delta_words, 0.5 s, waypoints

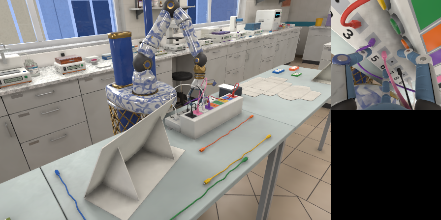R 171 508 1160, -4 100 -9, -42 -9 -90, 65, tips 0 -44 145, 32 19 146, -34 20 147. Base. Camera 593, -2 42 91, 100 4 0

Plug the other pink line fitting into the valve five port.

R right 5 up 5 away 10 tipaway 0 open 2t500501501i503501500m500500500 B500500500
